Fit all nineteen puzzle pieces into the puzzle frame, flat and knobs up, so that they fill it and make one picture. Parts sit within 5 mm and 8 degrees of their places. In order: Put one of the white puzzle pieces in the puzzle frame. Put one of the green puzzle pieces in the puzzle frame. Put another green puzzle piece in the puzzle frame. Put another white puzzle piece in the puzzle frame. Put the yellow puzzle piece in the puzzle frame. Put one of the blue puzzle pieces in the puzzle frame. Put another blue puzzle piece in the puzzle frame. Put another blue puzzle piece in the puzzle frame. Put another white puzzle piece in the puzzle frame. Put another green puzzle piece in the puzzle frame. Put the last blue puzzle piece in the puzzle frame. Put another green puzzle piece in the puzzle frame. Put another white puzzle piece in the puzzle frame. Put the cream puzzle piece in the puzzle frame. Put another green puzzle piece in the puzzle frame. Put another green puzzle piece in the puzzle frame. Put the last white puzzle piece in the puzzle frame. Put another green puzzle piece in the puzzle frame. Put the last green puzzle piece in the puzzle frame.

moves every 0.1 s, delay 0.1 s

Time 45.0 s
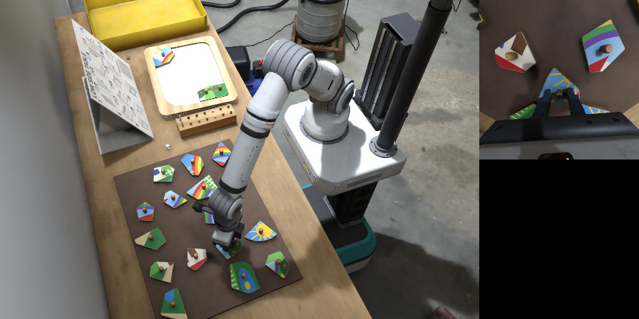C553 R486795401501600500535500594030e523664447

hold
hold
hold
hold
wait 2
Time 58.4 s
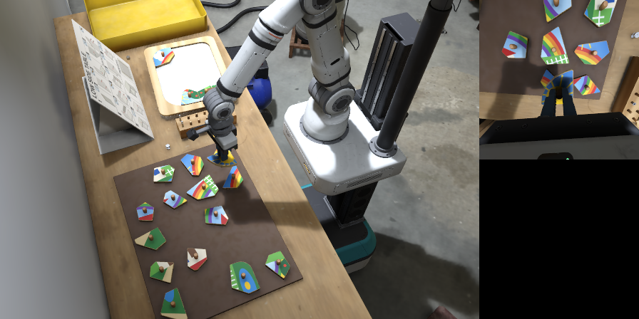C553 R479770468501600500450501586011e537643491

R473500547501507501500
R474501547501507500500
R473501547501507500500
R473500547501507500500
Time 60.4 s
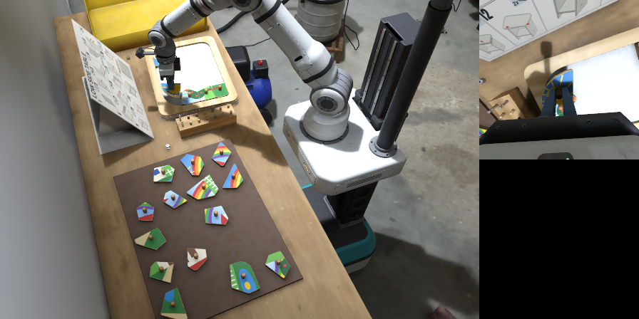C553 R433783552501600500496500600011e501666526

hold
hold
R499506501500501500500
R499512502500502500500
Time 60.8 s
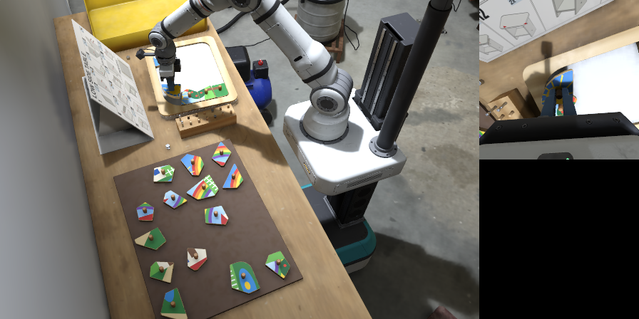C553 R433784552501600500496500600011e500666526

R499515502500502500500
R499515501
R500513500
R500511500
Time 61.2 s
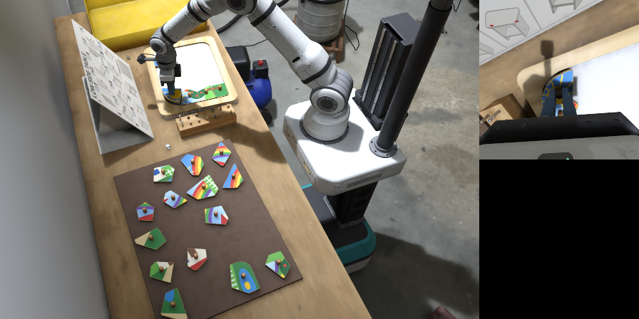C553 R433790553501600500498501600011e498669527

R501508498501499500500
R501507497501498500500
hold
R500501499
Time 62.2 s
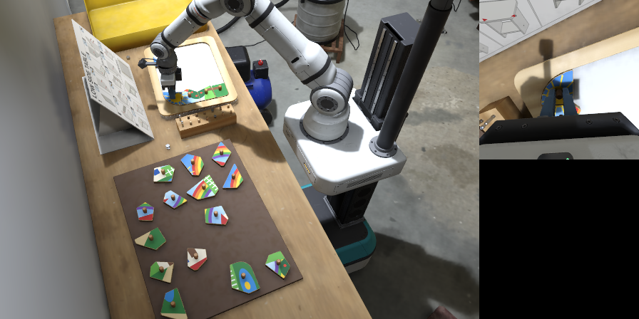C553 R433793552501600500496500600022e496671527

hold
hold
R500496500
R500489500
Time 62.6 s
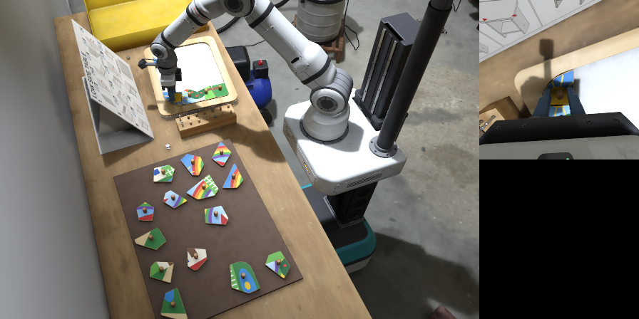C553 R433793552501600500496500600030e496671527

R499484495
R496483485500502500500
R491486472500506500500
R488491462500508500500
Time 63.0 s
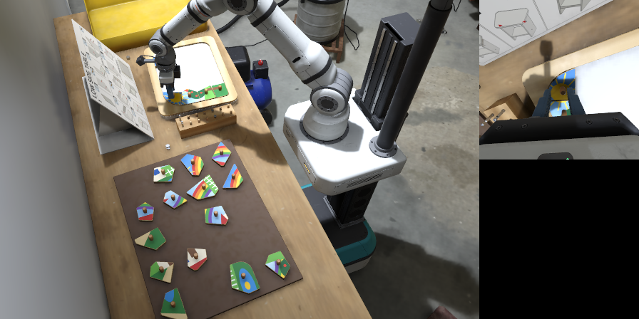C553 R432788549501600500498500600030e498668525

R486495456500509500500
R485498453500509500500
R487500451500509500500
R491500450500510500500
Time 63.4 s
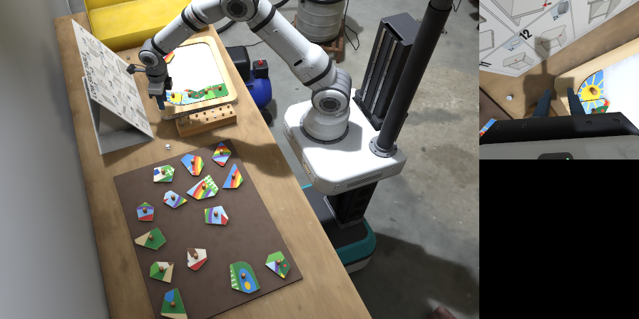C553 R426785531501600500511500599030e496667515

R498499450500510500500
R506499450499509501500
R515500453499509501500
R524500456500510500500
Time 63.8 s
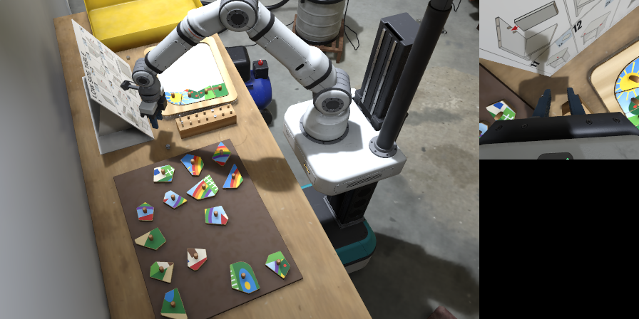C553 R425785509500600501525499597030e496666504

R530500460500510500500
R536500465499509500500
R538500469499509500500
R537500470500509499500
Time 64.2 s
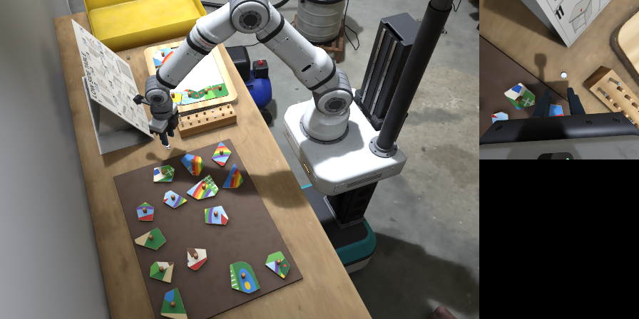C553 R439785489500600500541500591030e505658494

R534502473500509499500
R528505478500510500500
R521506485499509500500
R513508490499506499500
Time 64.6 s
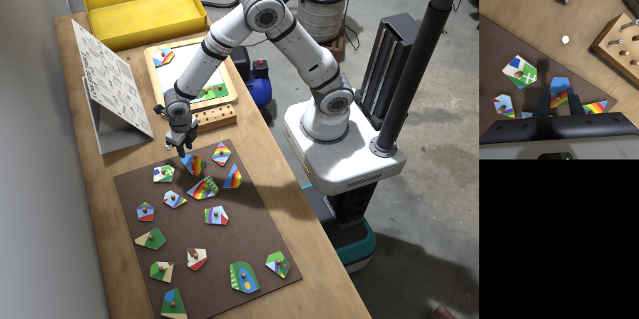C553 R453787478500600501554499584030e511655489

R507507495500504500500
hold
hold
R500500500
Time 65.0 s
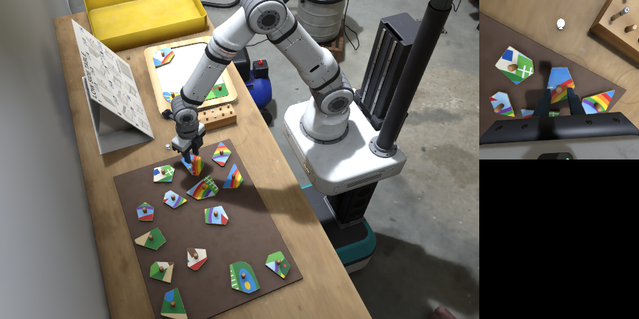C553 R455789476500600501558499582030e510655488

hold
R500504499
R500511499499500499500
R500515500
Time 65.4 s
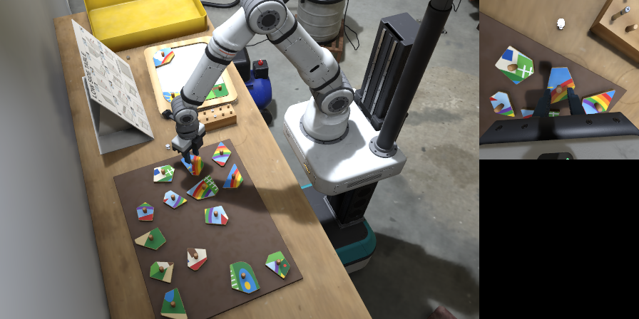C553 R455790476500600500558500582030e509657487

R500514500
R500509500
hold
hold
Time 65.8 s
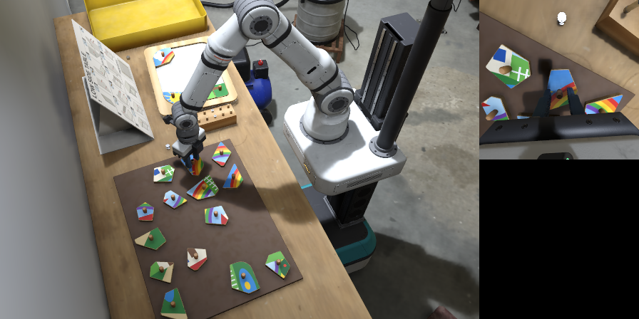C553 R455795476501600500558500582030e506659487

hold
R501500500500500500470
hold
hold
hold
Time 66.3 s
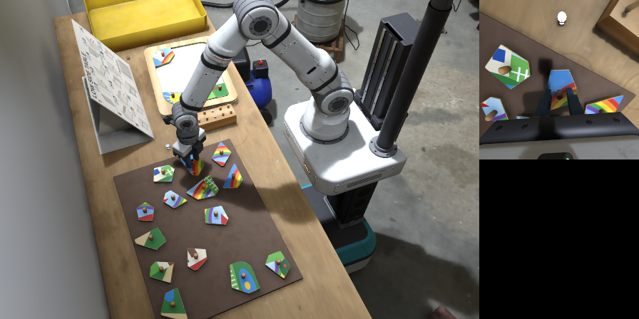C553 R455795476501600500558500582019e506659487

hold
hold
R500498500
R500492500
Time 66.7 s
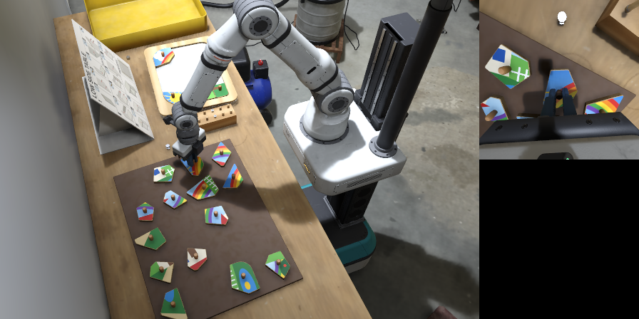C553 R455795476501600500558500582011e506659487

R500484501500499500500
R500474502500497500500
R499466505500494500500
R496461514500491500500
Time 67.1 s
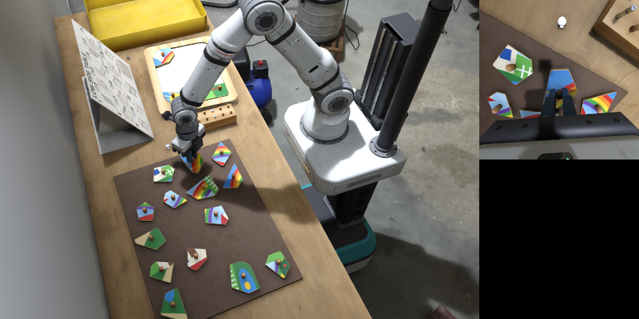C553 R455789476501600500556500583011e510655488

R493460524500489500500
R490469536500488500500
R488481545500488500500
R486492551501488500500
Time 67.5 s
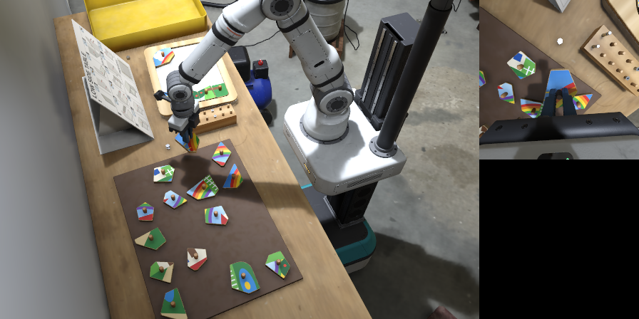C553 R452772489500600499540501592011e519649497

R485498552501487500500
R485500552501487500500
R485500553501488500500
R486500553500488500500
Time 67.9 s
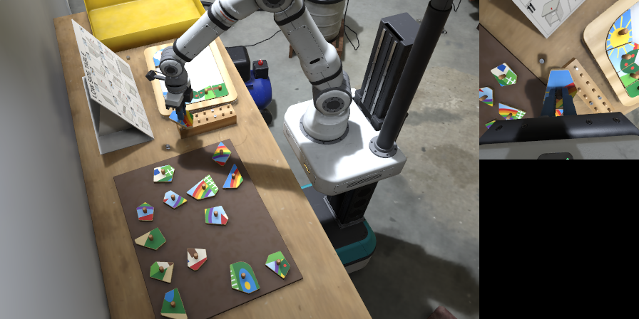C553 R446770512501600500522500598011e515651506

R486501552500487500500
R485501552501487500500
R485500552501488500500
R486500552501488500500
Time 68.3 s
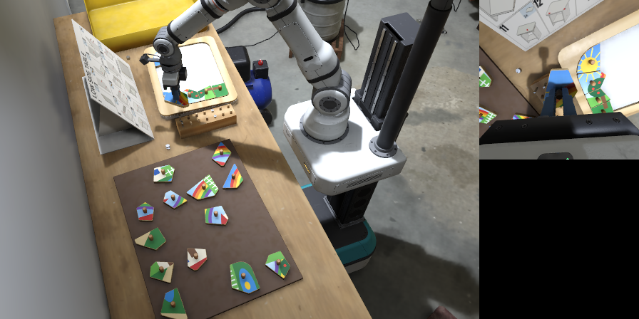C553 R440771535502600499503500600011e510656517

R486501552501487500500
R486505550500487500500
R487511546500488500500
R490519535501488501500
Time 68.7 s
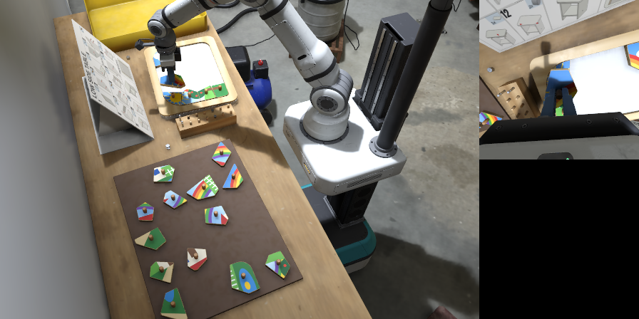C553 R434772557502600499484501599011e504664528

R494524523501488501500
R497522511501490500500
R498516504500493500500
R500508500
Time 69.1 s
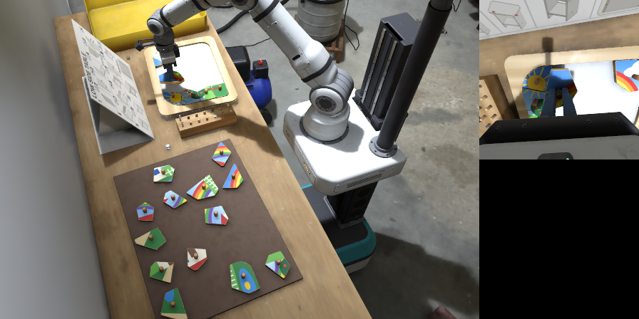C553 R432782566502600500468500595011e499670532

R501502500
hold
hold
R501506501
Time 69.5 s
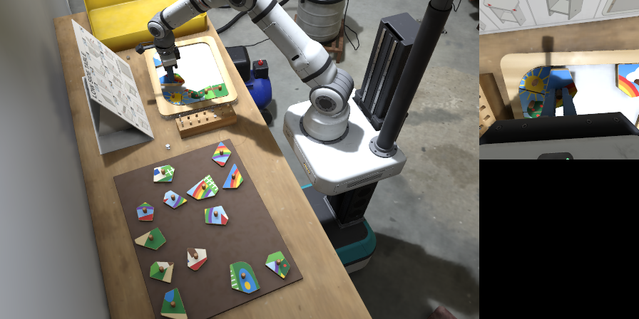C553 R432783566502600500466500594011e499670532

R502512502501499500500
R501515502
R500515501
R500513500500500501500
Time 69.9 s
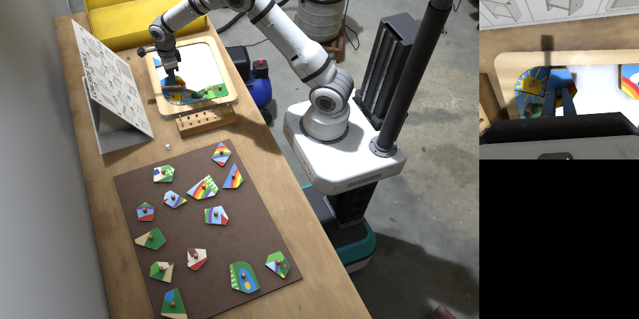C553 R432787567502600501466500594011e498672533

R500511499
R500508498
R499506497
R500503498
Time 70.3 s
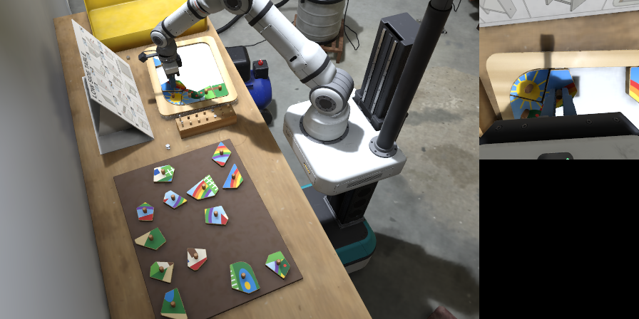C553 R432793566501600501466500594011e496674534

R500501499
hold
R500501500
R500501500500501500519
hold
R500501500500500500500
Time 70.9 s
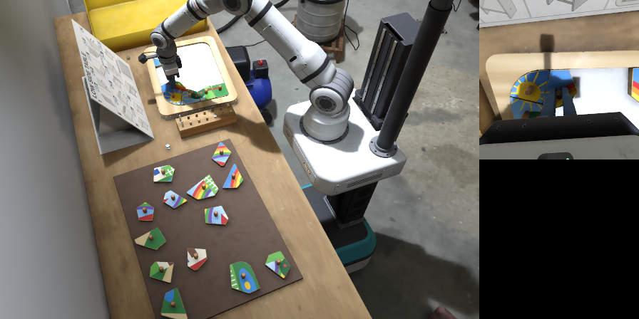C553 R432793566501600501466500594011e496675534

hold
hold
hold
R500499500
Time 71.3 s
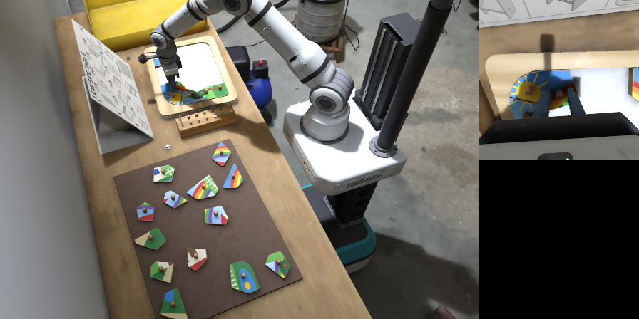C553 R432794566501600501466500594030e496675534

R500492500
R501484499
R502474497500502500500
R505469492500503500500
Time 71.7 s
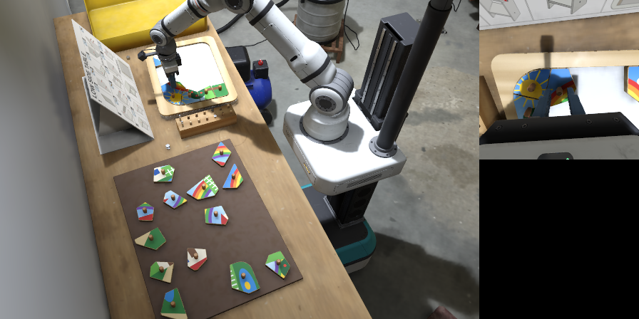C553 R432787565501600501467500594030e498671532

R511468480500505500500
R518472468500507500500
R523482459500508500500
R526492455500508500500
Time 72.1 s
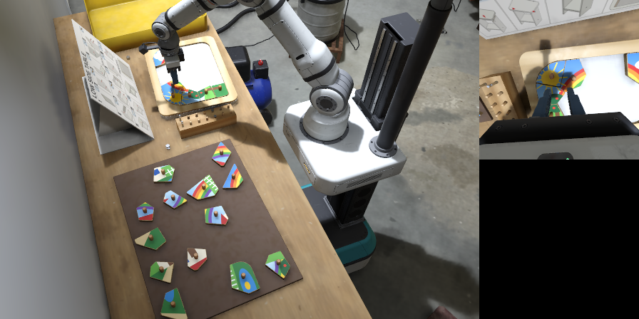C553 R438776555501600501475499597030e505663527

R526498454499507499500
R526499453499507499500
R526500453500508500500
R527500453500508500500
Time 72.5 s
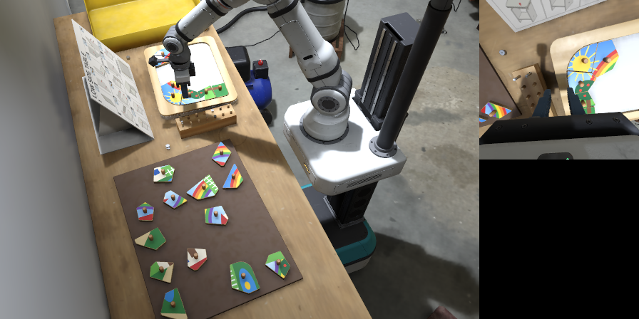C553 R450775532501600501488499599030e516652514

R527500453499507500500
R526500453499507500500
R526500453499508500500
R527500453499508500500
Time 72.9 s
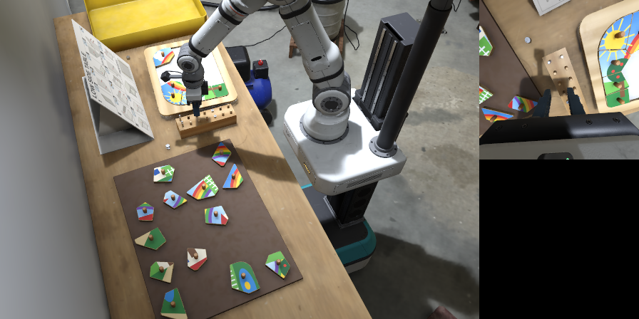C553 R462775511500600501499499600030e524647504

R527500453499507500500
R526500453499507499500
R526500453500508499500
R526500453500508500500
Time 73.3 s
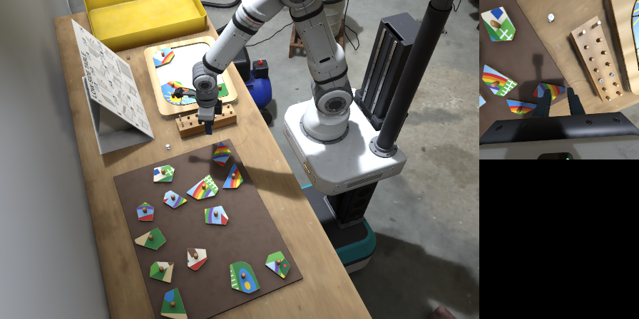C553 R473775491501600501511499599030e531644496

R527500453499507500500
R526501453499507500500
R524507455499507500500
R522514459499508500500
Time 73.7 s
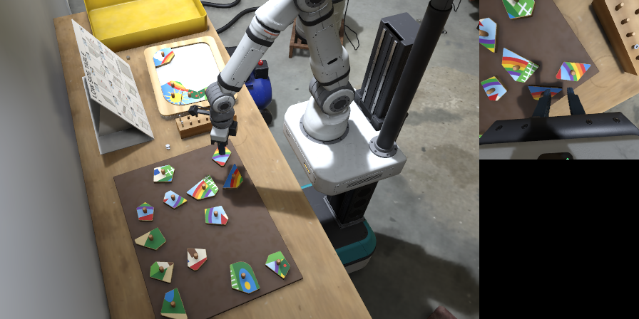C553 R485776470500600501522499598030e537643489

R516522470499508499500
R510526481499507499500
R504523490499506500500
R501517496499504500500
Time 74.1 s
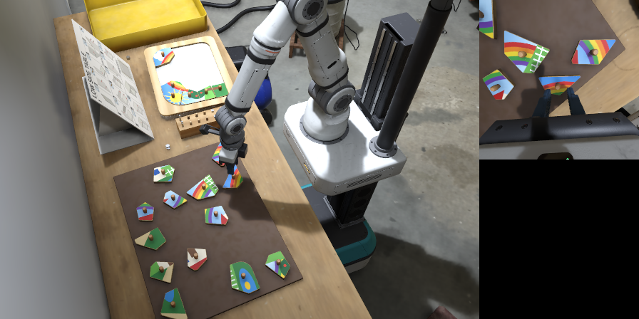C553 R489786461500600501532499595030e530646481

R500509499
R500503500500501500500
hold
hold
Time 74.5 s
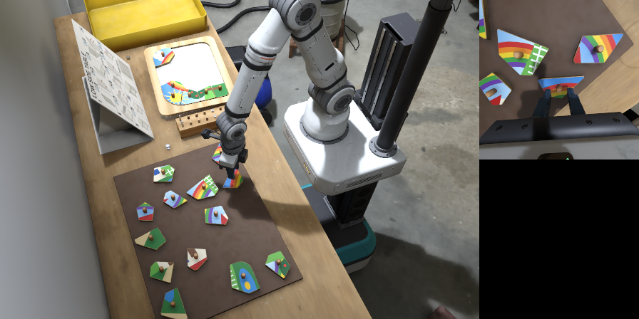C553 R490789461501600501534499594030e528647480

R499507500
R499514500
R500515500499500500500
R500511500
